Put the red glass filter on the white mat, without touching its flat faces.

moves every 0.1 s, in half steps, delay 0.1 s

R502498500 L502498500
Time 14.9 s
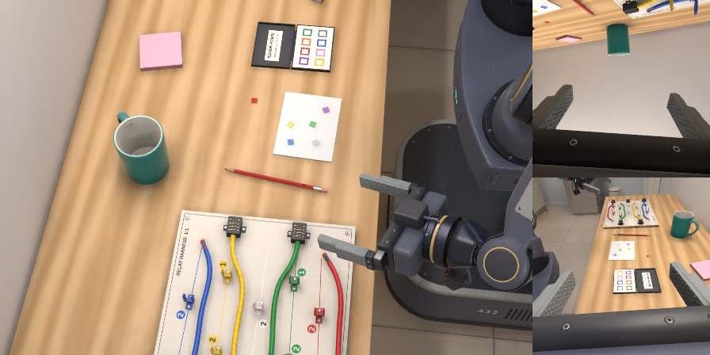C560 R520734528490530405401496509110e595682569 L520744377416529546448485416110e601673397

L500500506496502502500
L498502514492508502494
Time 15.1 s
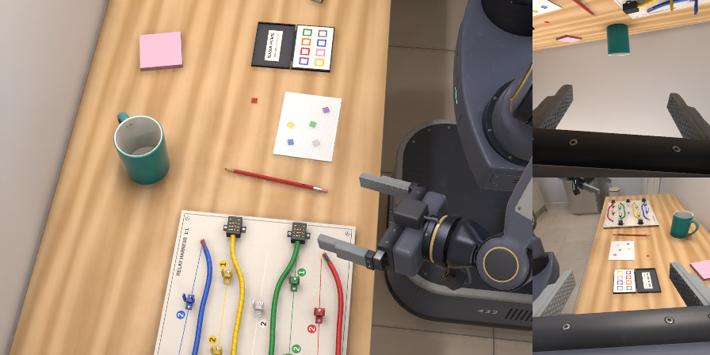C560 R520734528490530405401496509110e595682569 L520744377416530546448484416110e601673398

L494504526486514504500
L492504534480518506494
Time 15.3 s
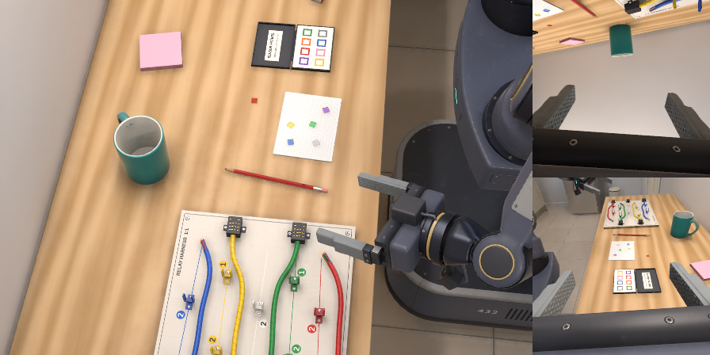C560 R520734528490530405401496509110e595682569 L519745380418531549444479420104e601673397

L490506542476522506500
L488508544474526506495
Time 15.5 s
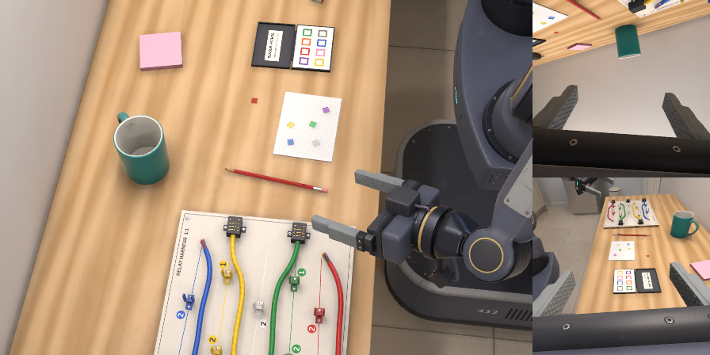C560 R520734528490530405401496509110e595682569 L518746384422534552439471426098e601673398

L486510546472526508500
L486510546472526508495
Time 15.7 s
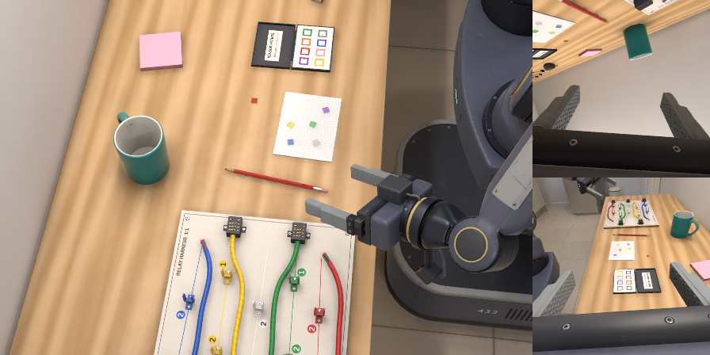C560 R520734528490530405401496509110e595682569 L516747389426537556433463436093e601673398

L488510548474526508500
L488510546472526508496
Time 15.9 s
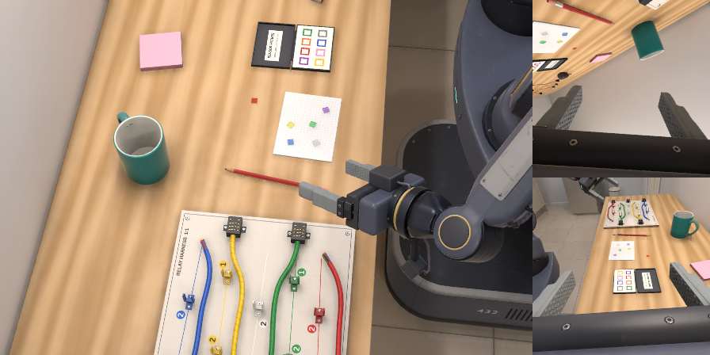C560 R520734528490530405401496509110e595682568 L514748394430541559428455447089e601673398

L488510546472526506500
L488510544472526506495
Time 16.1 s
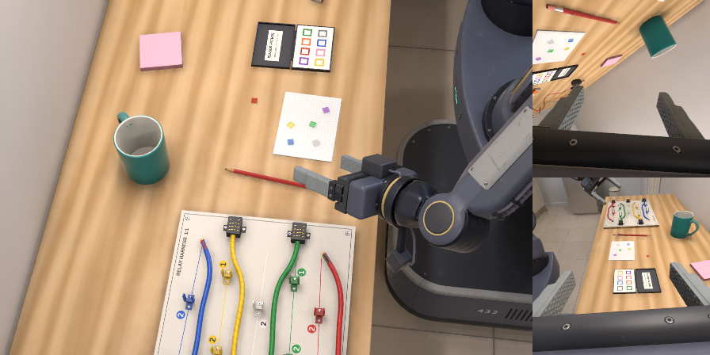C560 R520734528490530405401496509110e595682568 L513749399435545561425448459085e601673398

L488512544474526508500
L486512544474526508495
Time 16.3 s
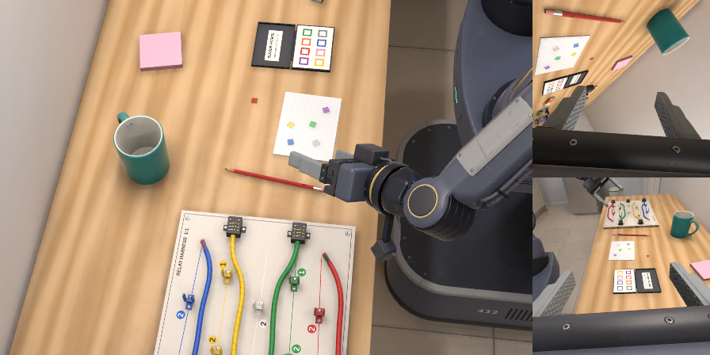C560 R520734528490530405401496509110e595682568 L511751404440550563423442472080e600673397

L486512544472526506500
L488512542472526506495
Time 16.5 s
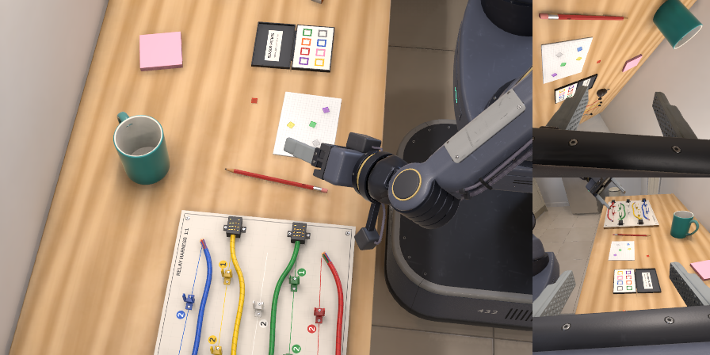C560 R520734528490530405401496509110e595682568 L509752408445555563423438486075e600674397

L486512544472526508500
L486514542472526508495
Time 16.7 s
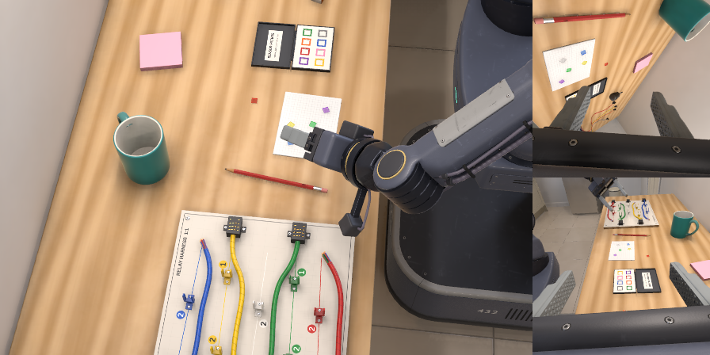C560 R520734528490530405401496509110e595682568 L508754413449560562424435500070e599674396

L488514540474526508500
L486514540474526508495
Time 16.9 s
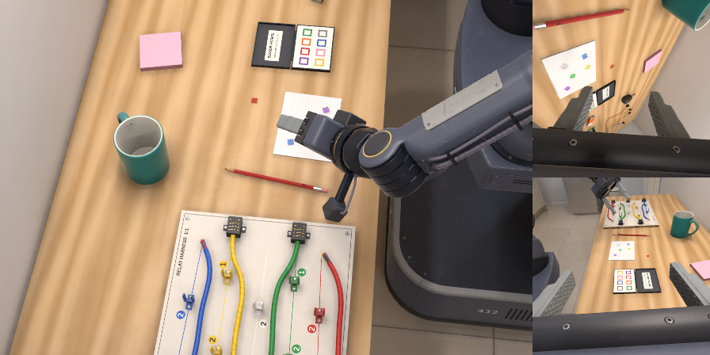C560 R520734528490530405401496509110e595682568 L506755418454565561426434514065e597674395

L486514540472524508500
L486512540472524508496
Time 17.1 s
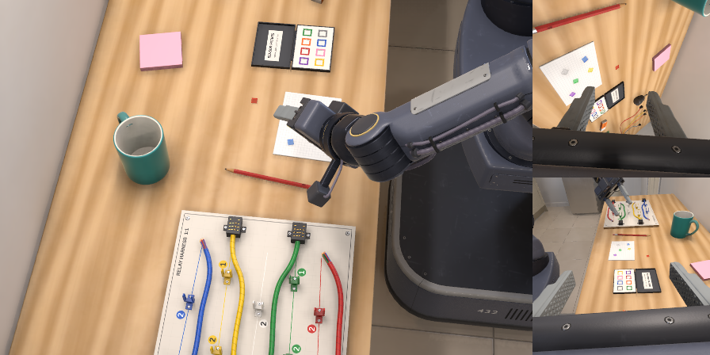C560 R520734528490530405401496509110e595682568 L505757421457568559429434524060e596675395

L486514540474526506500
L486516538474526506495
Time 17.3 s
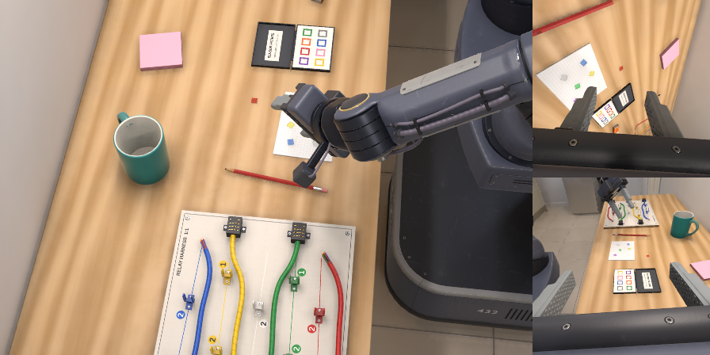C560 R520734529490530405401496509110e595682568 L503758425460573555434435538056e595675394

L486516540472526508500
L484514538472524508495
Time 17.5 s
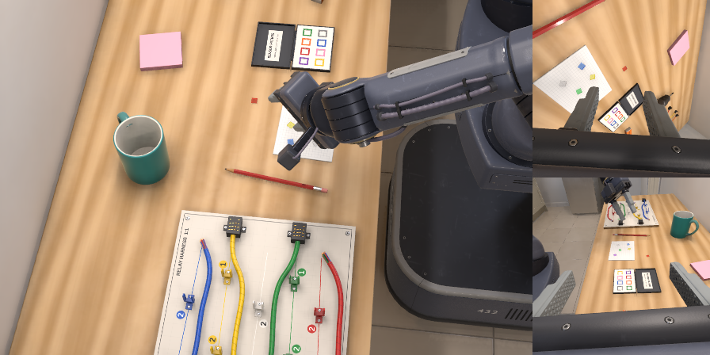C560 R520734528490530405401496509110e595682568 L501761431464579550441439554051e590676393

L484516538474524508500
L486518538472526508500
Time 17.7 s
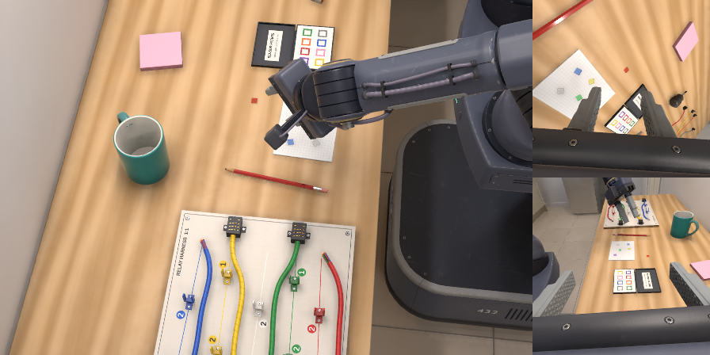C560 R520734528490530405401496509110e595682568 L499763435466583545448444564046e586677393

L486518536472526508500
L484518536474526508500
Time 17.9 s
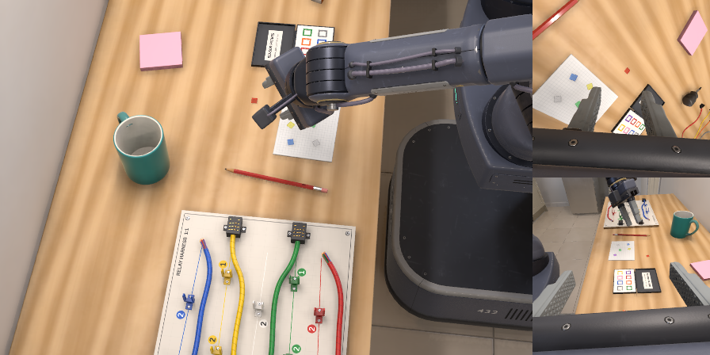C560 R520734528490530405401496509110e595682568 L497765439468586540457450575046e582678394

L484520536474526508500
L482522534472526508500
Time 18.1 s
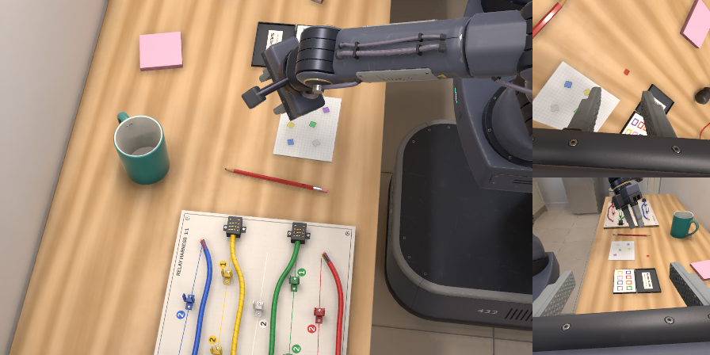C560 R520734528490530405401496509110e595682568 L495767443470589534466456583046e577679396

L484522532472524508500
L484524532472524506500
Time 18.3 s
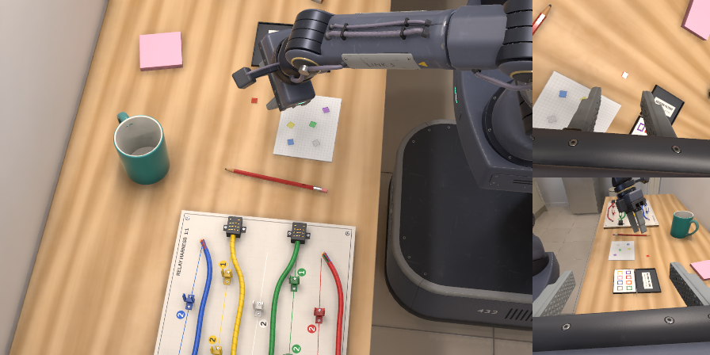C560 R520734529490530405401496509110e595682568 L493770446470591528475465590046e572680398

L484526530474526506500
L484530528474526508500
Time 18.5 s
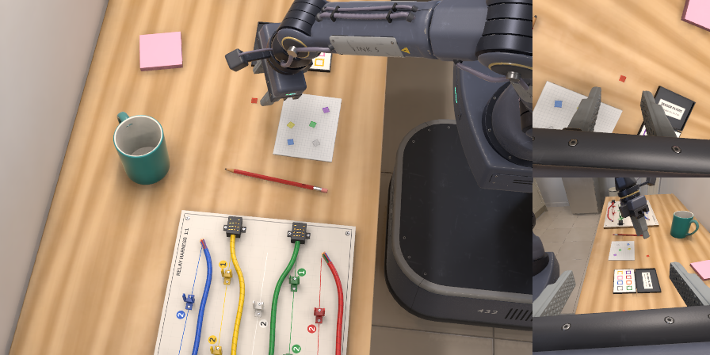C560 R520734529490530405401496509110e595682568 L491773450471593521485474595046e567681402

L484530524474524508500
L486530520474524508500e460514530
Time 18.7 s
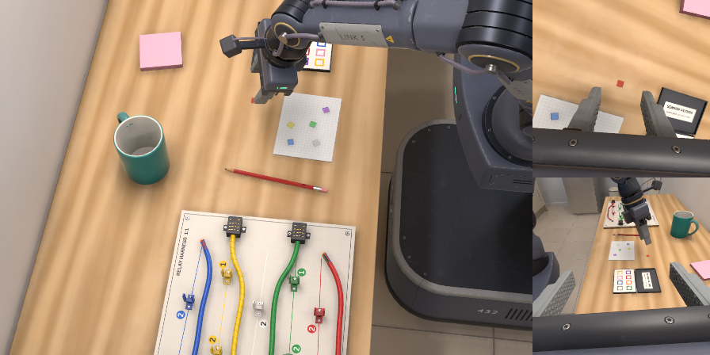C560 R520734529490530405401496509110e595682568 L489776453469594515494483598046e563682405

L488530514478522506500
L490528508482518506500
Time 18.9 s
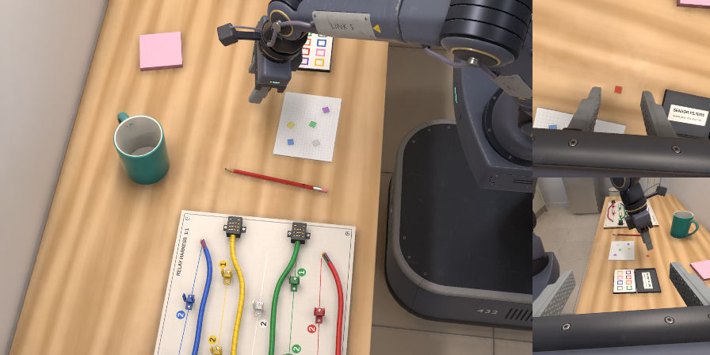C560 R520734529490530405401496509110e595682568 L487780454468594509503491600046e559684408

L494522504486514504500
L498516502490510504500
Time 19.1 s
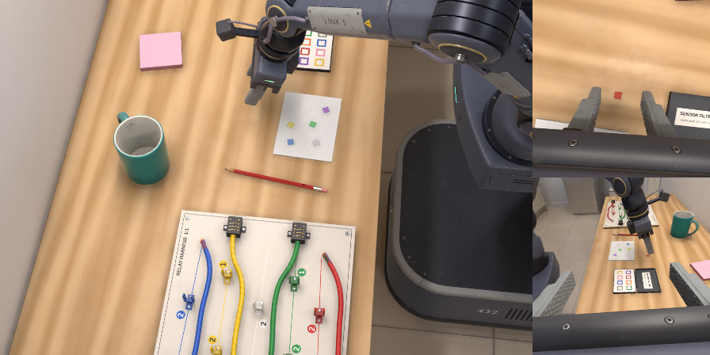C560 R520734529490530405401496509110e595682568 L486782455467594506509497600046e557684410

L500508500494504502500
hold
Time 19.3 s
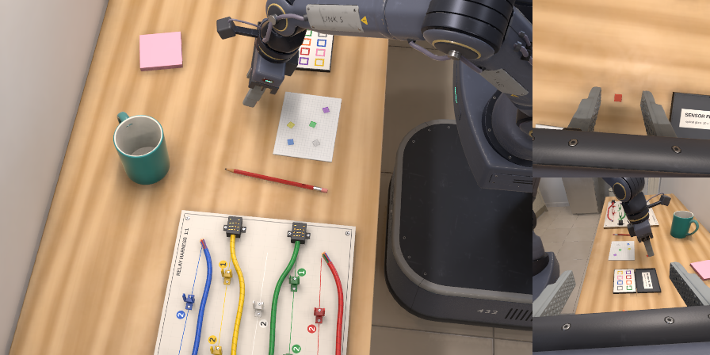C560 R520734529490530405401496509110e595682568 L486783455467594504511500599046e557685411

hold
hold
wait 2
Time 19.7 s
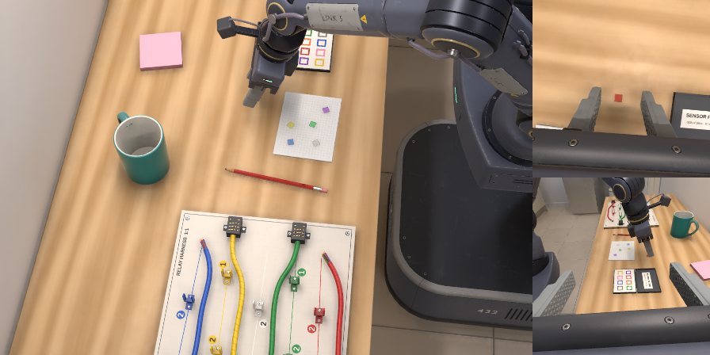C560 R520734529490530405401496509110e595682568 L486783455467594504511500599046e556685411

L502498498
hold
L504498498
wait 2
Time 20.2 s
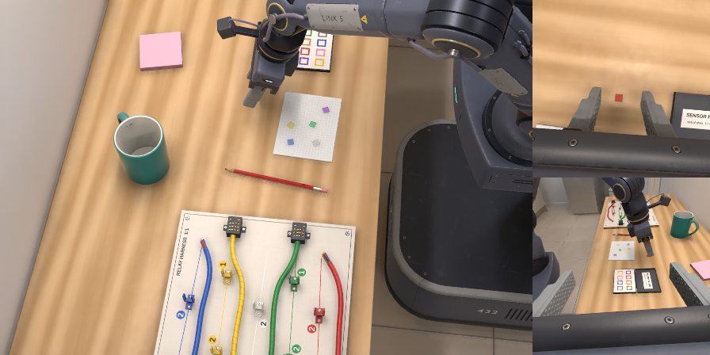C560 R520734529490530405401496509110e595682568 L487783455467594504511500599046e557684411

L500500498500502500474
L500504498
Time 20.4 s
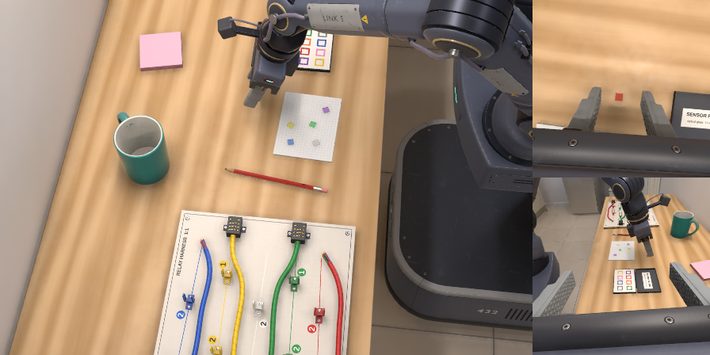C560 R520734529490530405401496509110e595682568 L486783455467594504511500599046e557685411

L500508498
L500510498
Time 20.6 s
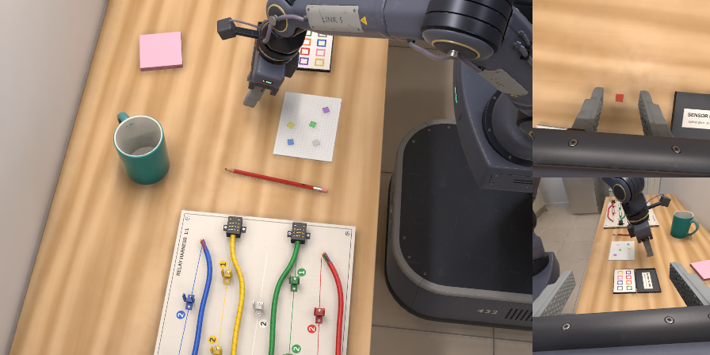C560 R520734529490530405401496509110e595682568 L486784455467594504511500599026e556685411

L500508498
L502508498
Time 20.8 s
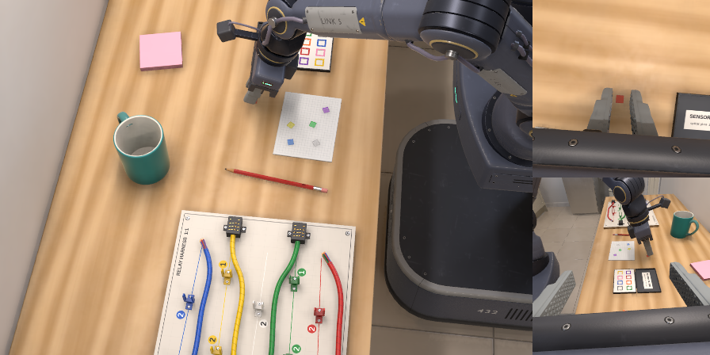C560 R520734529490530405401496509110e595682568 L486785455467594504511500599020e556685411

L502510498
L502510498
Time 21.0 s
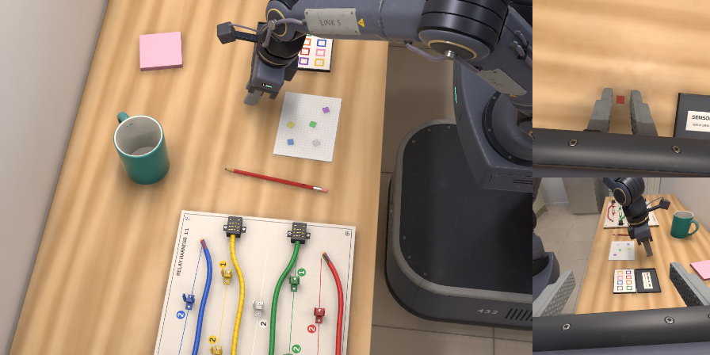C560 R520734529490530405401496509110e595682568 L486787454467594504511500599020e555686412

L502508498
L502506500
